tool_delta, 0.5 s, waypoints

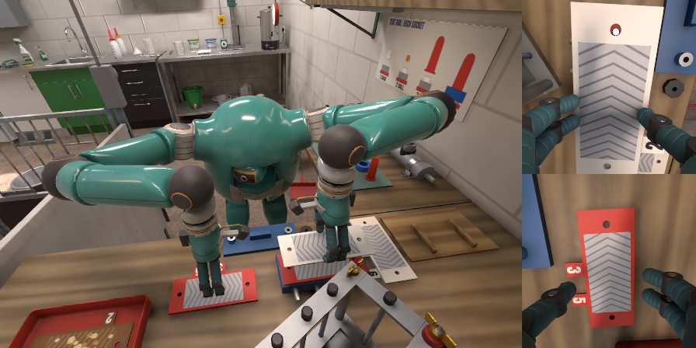R -123 470 287, 0 100 -1, 12 -1 -99, 68, tips 0 -43 146, 12 42 147, -12 42 147. L 120 431 327, 1 100 -1, -13 1 99, 58, tips 0 37 145, 12 -38 147, -12 -38 147. Base. Camera 552, -3 60 80, 100 5 0

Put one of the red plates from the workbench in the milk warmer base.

R492501519500500500501t500500500i500500500m500500500 L500499515495500500486t500466489i500526494m500526494 B500500500
